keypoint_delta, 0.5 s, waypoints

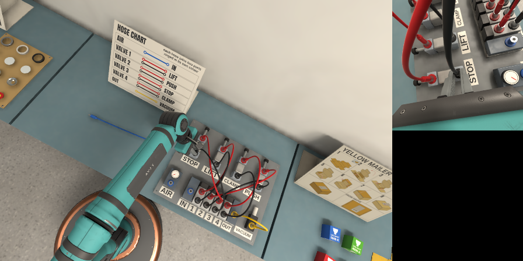R 143 871 190, 48 84 -24, -45 0 -89, 13. Base. Camera 961, 16 94 31, 99 -17 0

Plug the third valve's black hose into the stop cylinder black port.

R502512499492501489504501513 B500500500
